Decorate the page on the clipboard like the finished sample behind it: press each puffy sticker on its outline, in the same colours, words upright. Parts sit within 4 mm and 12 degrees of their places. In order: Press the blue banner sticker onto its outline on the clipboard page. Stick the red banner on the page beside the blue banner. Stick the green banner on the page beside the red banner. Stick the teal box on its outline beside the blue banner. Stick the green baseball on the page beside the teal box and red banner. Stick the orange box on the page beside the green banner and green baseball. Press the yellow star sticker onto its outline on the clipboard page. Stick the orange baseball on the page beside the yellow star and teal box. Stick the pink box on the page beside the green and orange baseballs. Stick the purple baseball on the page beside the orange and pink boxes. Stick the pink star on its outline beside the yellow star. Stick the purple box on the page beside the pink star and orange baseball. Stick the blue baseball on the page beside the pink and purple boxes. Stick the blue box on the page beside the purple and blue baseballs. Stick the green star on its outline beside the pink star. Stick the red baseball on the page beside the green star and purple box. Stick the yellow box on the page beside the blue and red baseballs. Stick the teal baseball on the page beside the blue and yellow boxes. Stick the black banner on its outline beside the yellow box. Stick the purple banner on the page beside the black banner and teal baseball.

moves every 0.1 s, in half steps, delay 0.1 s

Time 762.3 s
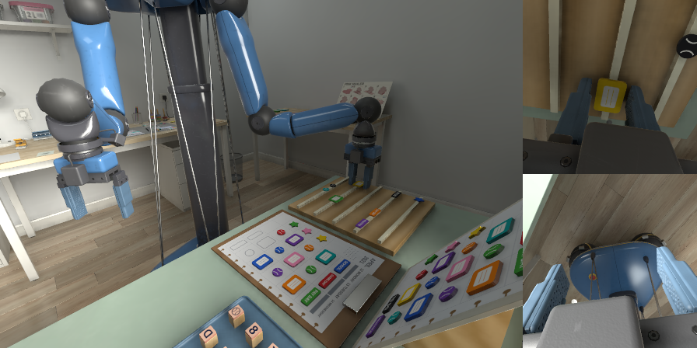C522 R411561361500600500400500505094e383526432 L571583427500600500433500574038e497532455

L500500502500500500462
hold
hold
L500498500
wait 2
L500498500
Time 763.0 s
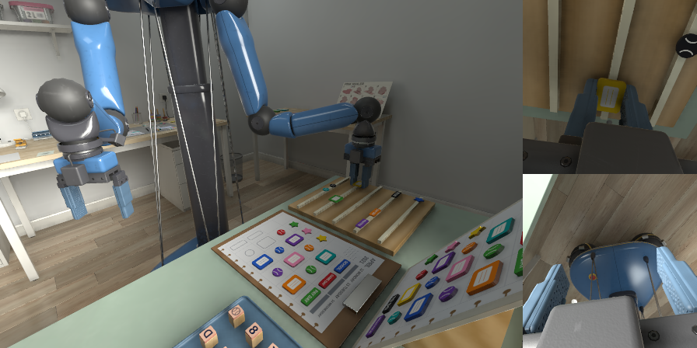C522 R411561361500600500400500505094e383526432 L571583427500600500433500574027e497532455

L500488500
L496478497
L480472484
L461472469
L440480451
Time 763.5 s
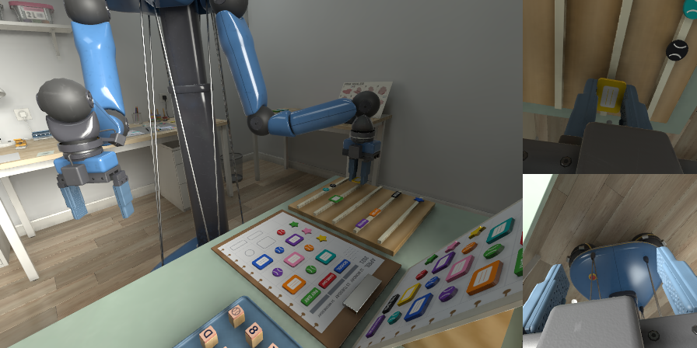C522 R411561361500600500400500505094e383526432 L567577424500600500432500574027e494533455

L424490436
L417498432
L415500430
L415500430
L415500432
